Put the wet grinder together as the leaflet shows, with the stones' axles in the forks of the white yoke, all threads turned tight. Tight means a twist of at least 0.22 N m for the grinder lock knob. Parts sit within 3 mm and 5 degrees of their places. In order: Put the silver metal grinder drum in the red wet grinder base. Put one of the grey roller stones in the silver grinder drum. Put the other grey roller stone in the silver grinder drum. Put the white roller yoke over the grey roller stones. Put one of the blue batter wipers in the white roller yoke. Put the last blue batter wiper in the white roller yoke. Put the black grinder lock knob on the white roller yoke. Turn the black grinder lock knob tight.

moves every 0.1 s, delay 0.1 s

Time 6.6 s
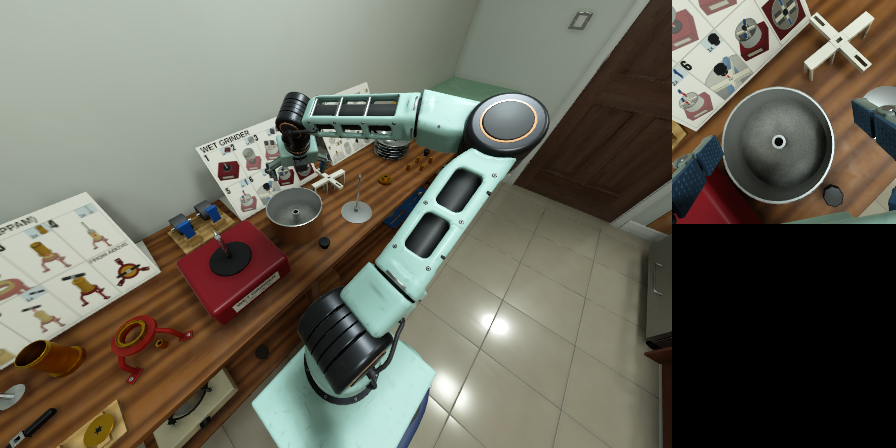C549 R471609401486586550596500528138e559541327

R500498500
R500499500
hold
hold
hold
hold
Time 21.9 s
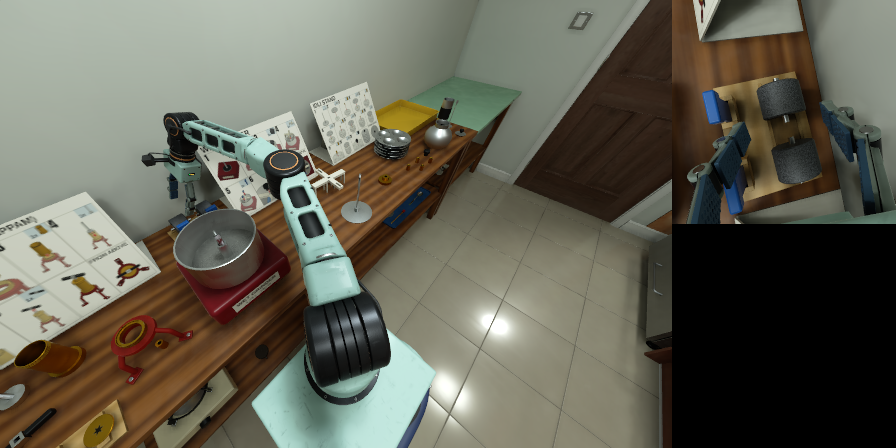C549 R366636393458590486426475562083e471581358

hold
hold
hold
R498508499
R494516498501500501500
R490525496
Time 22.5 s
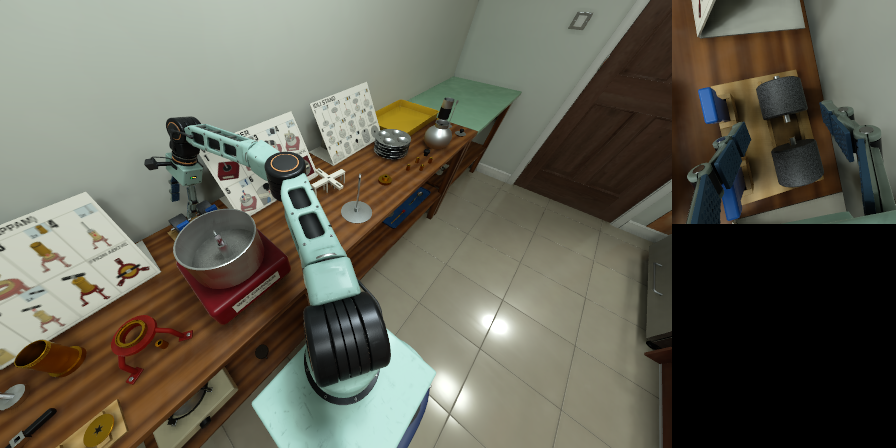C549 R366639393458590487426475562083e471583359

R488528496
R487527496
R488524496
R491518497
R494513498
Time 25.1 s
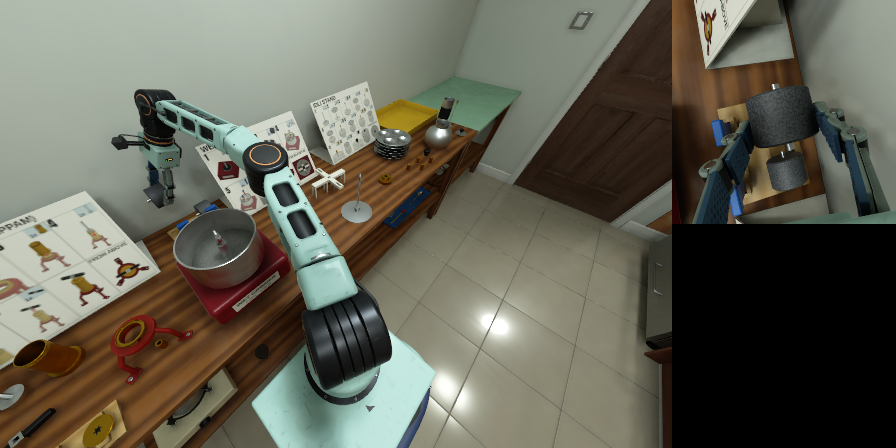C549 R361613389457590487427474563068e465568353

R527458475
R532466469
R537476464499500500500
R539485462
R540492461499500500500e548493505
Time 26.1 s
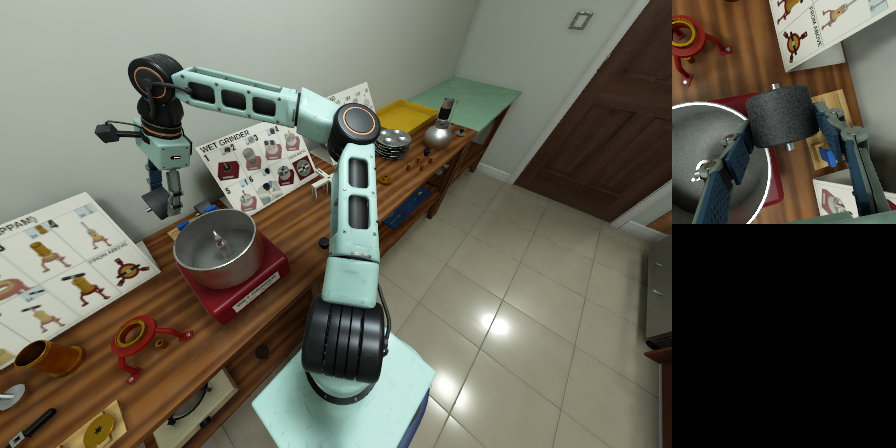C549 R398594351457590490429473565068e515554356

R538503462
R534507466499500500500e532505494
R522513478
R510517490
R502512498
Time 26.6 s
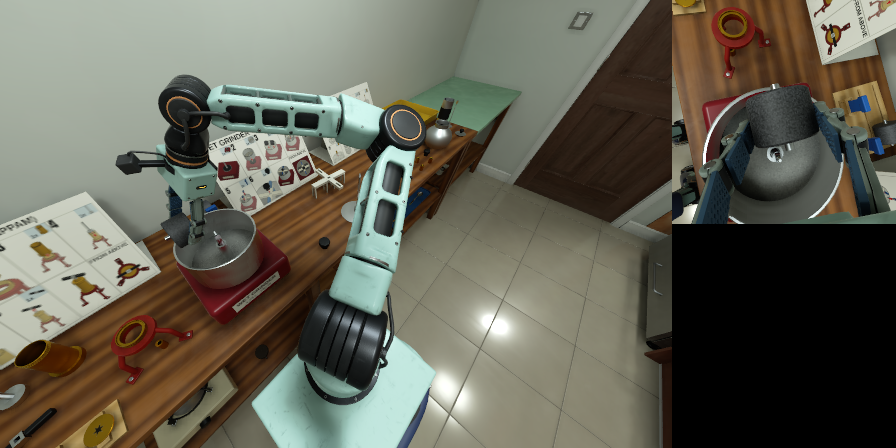C549 R414599335457589490429473566068e529556354

hold
hold
hold
R501508499
R501519498
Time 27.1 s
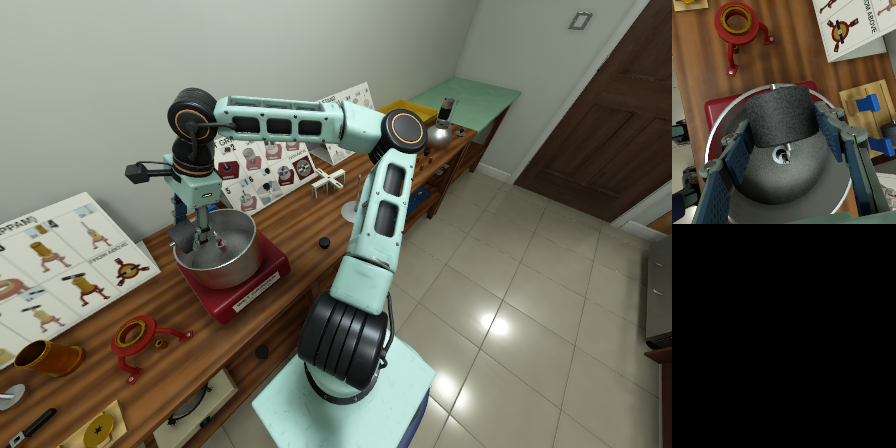C549 R414602335457590489429474566068e530557354

R501530499
R501536500
R502535500
R502528500
R502520501
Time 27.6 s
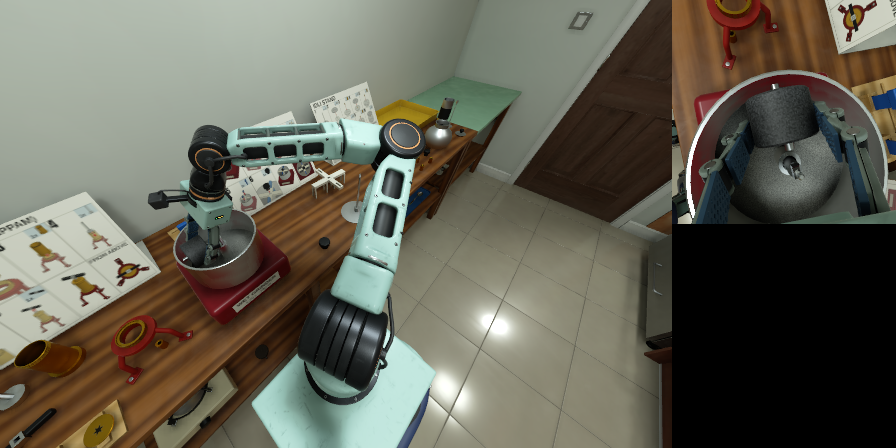C549 R415619334457589489429474566068e532563356

R502514501
R502507501
hold
hold
hold
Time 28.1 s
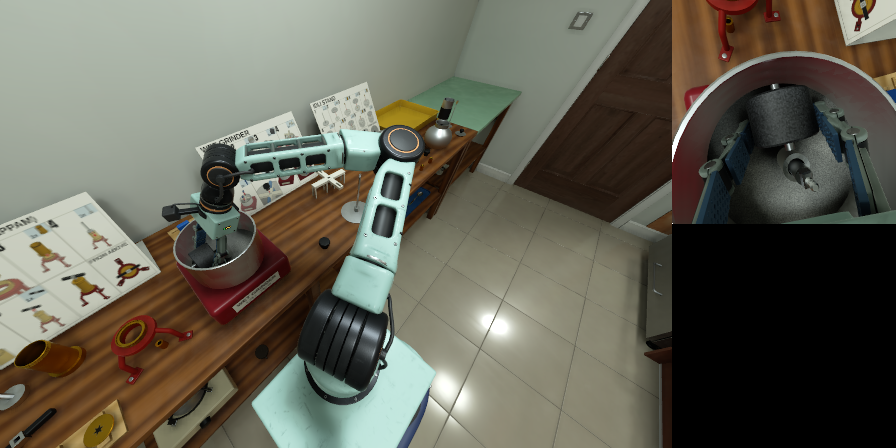C549 R415625335457590489429474566068e532565356

R500500500
R500502500e500504501
Re500505501
R501502500500500500514
hold
hold
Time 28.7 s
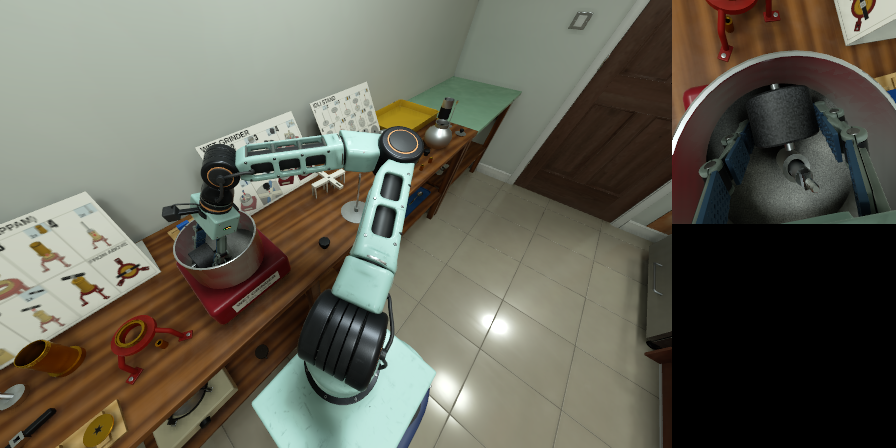C549 R415626335457589489429474566070e532566357

hold
hold
hold
R501489499
R502475498
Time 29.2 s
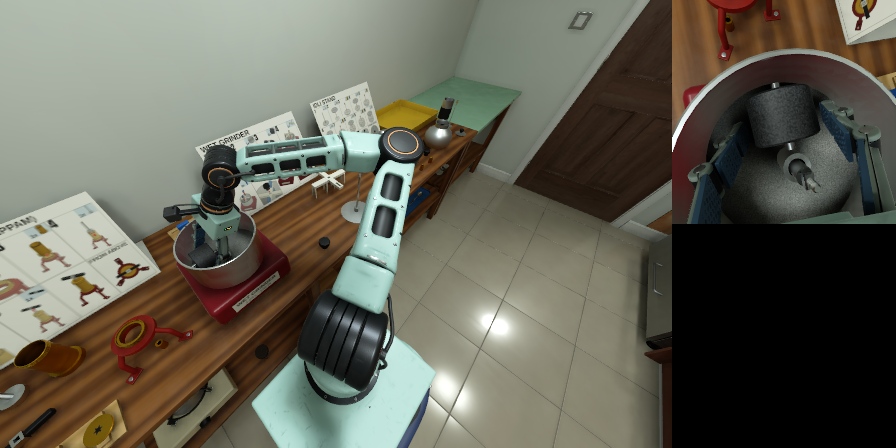C549 R415624334457589489429474566083e532565356

R503462497
R502455498
R498458503500502499500
R494466508499506499500e491484497
R491478511498511499500
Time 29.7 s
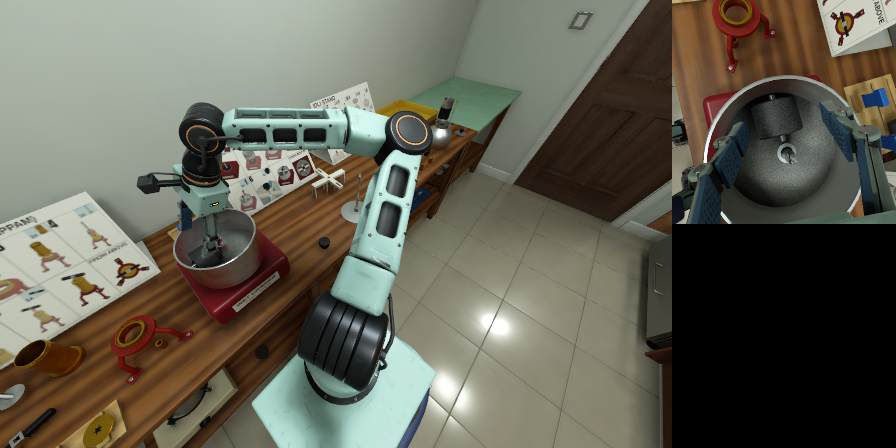C549 R415603335457590490432475569083e531556353

R491488511498515498500
R490494512498518498500
R488496514498518498500
R487498516498518498500
R486499517498518499500
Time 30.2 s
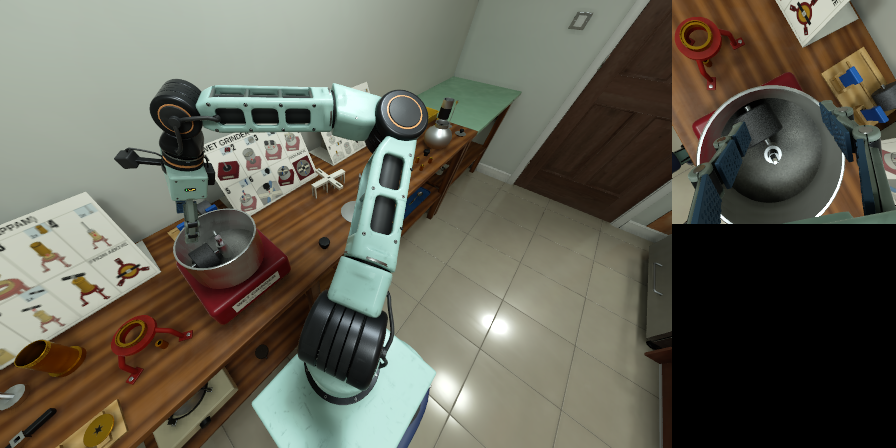C549 R409599343459591500456481588083e525545350

R485499518498519499500
R485499518497519499500
R485500518497518500500
R485500518498518500500
R485500518498518500500
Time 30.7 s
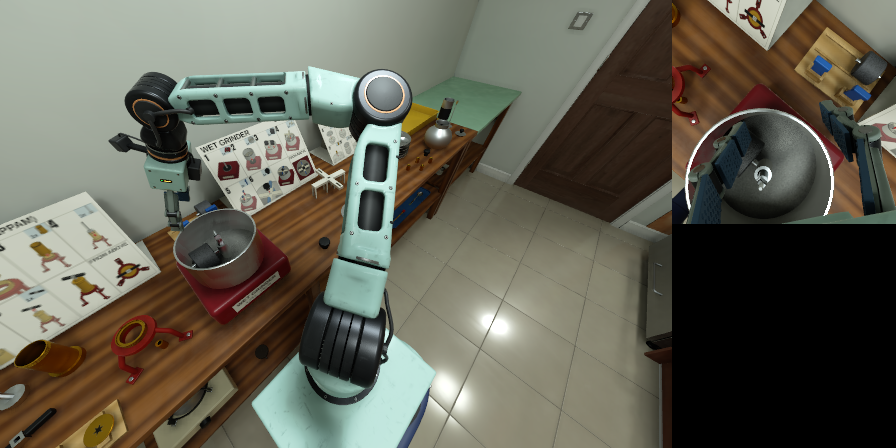C549 R401599352462592508488486598083e515538347

R485500517498518500500
R486500518498519500500
R485499518497519500500e480495498
R485499518497518501500
R485501518498518501500
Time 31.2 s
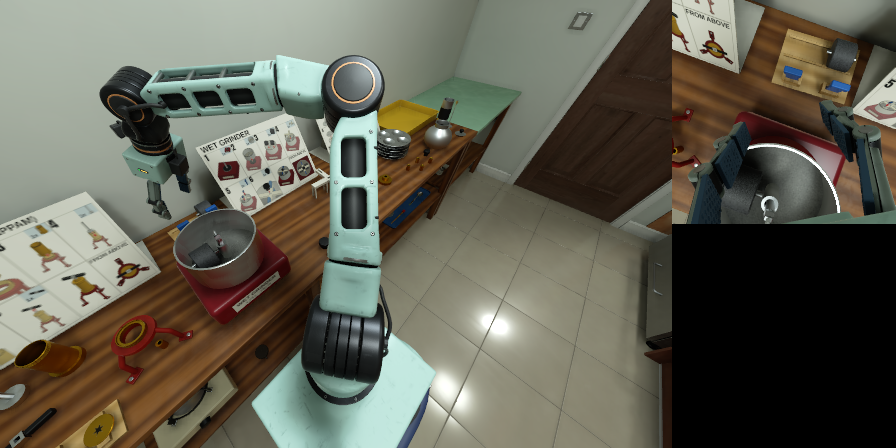C549 R393599362467593515522492597083e504535346

R486500517498518501500
R486500517498518501500
R486501518498518502500
R486502516498519502500
R487502515498519502500
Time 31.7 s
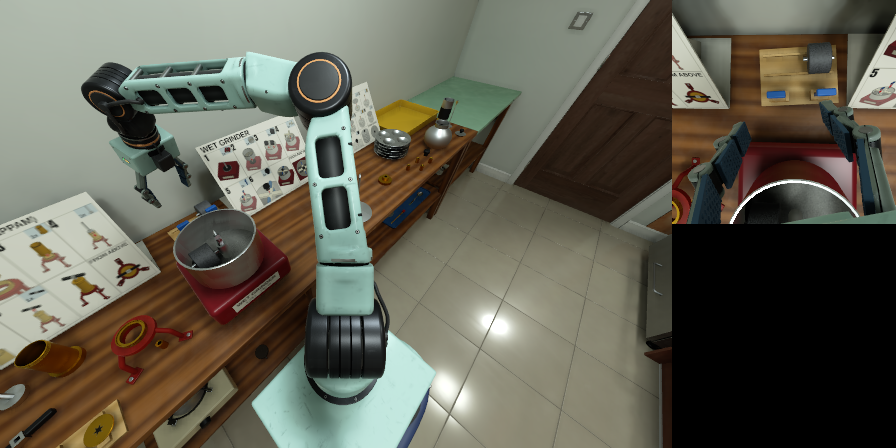C549 R385600371471593521554497584083e493533344

R488503515498518502500
R488504515498518502500
R488505514498518503500
R489505513499518503500
R490506513499518503500
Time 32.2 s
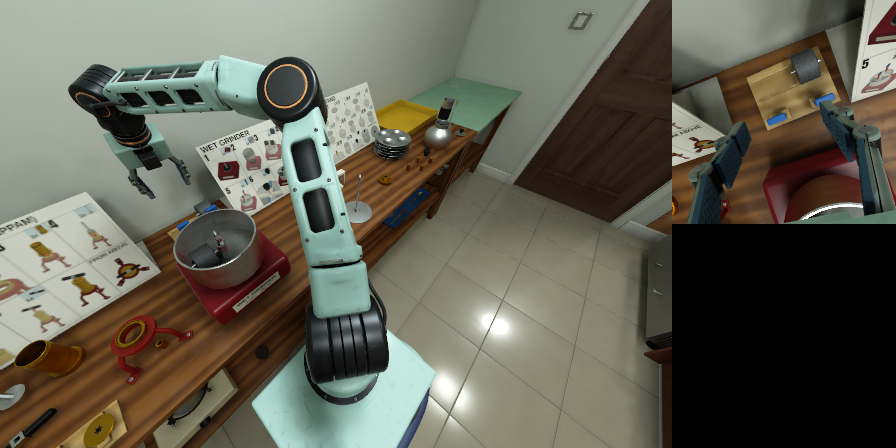C549 R379602379476593527579503561083e482535343

R490507512499518503500
R491508512499518503500e483508500
R491508511499518503500
R491509510499518503500
R492510509500518503500
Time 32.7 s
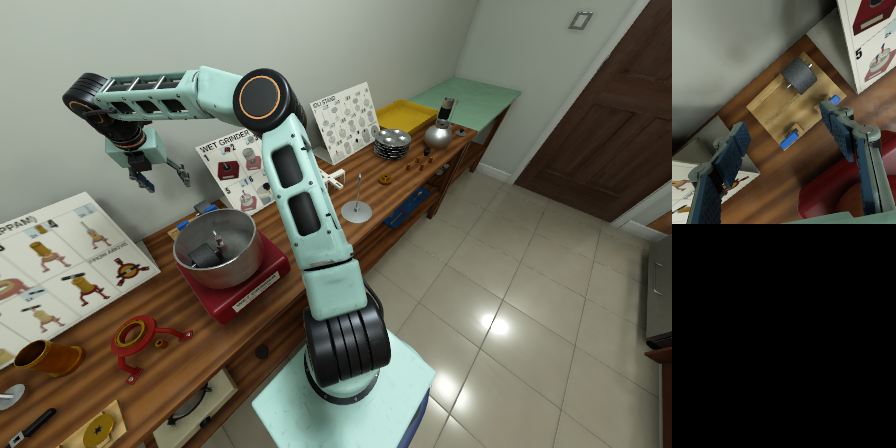C549 R374606385481593531595509530083e473538342

R493511509500518503500
R493511509500518503500
R493513508500518503500
R494514508501518503500
R494515507501518503500
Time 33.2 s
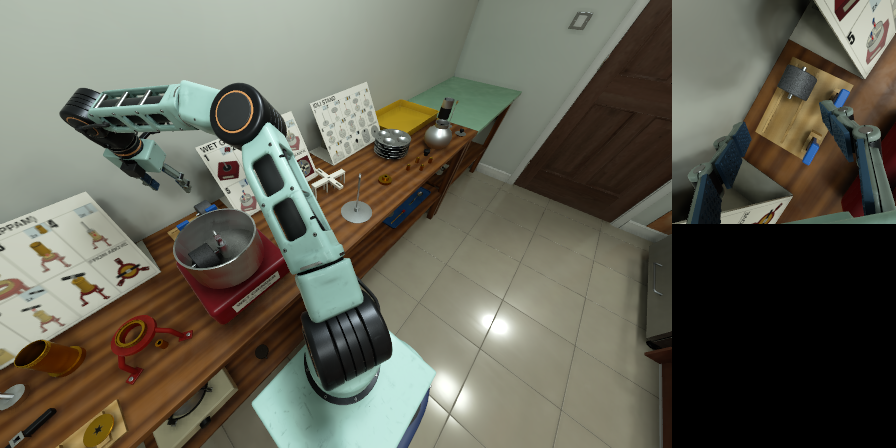C549 R371613390488592537599515497083e464543341

R495515506501518503500
R496517505501518503500
R496517505501518503500
R496518504502518503500
R498520504502518503500
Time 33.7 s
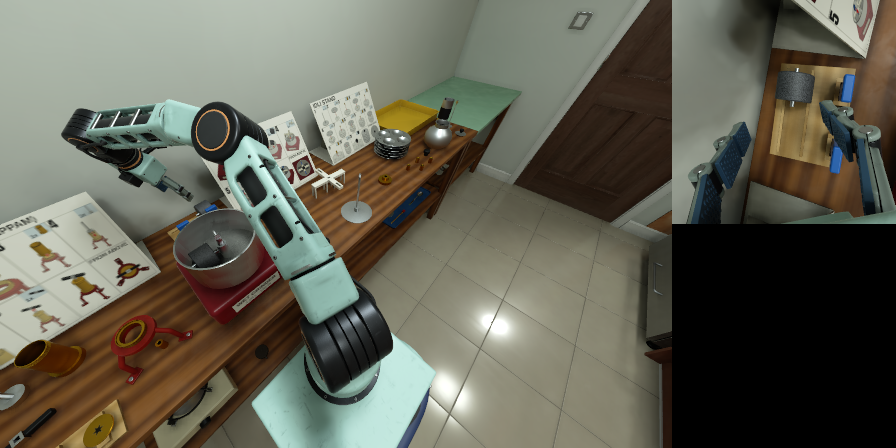C549 R368622393496591541591520464083e455549339

R499520503502519503500
R499521502502519502500
R498521501502517502500
R500520501502511502500
R501518500501506501500
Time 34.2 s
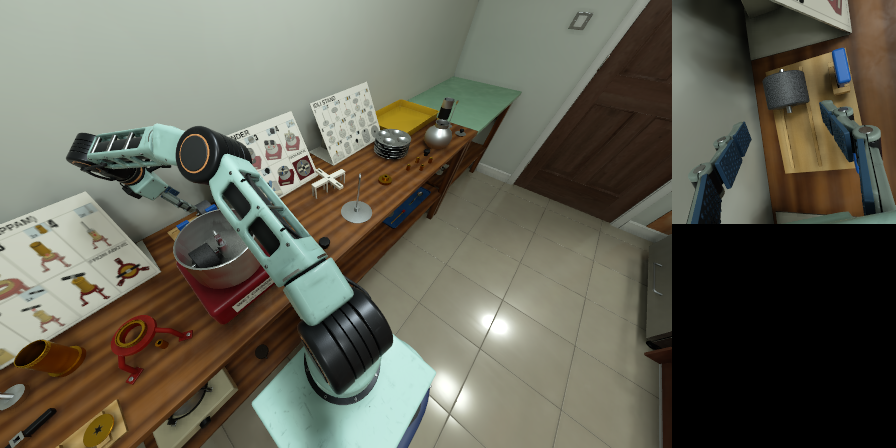C549 R368633394505590544575526439083e447556337

R500510499
R499504499
hold
hold
R502507506
R504514511
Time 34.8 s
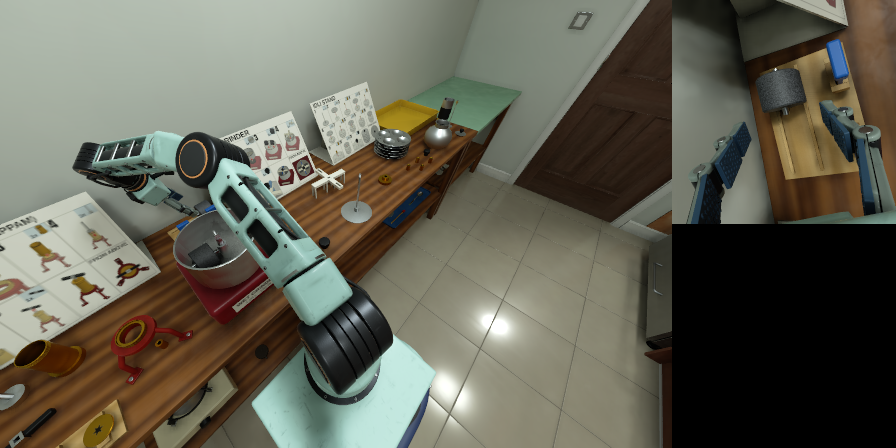C549 R368636394506590544574526438083e446558337

R506523516
R505527518
R503529516
R501526514
R501520510
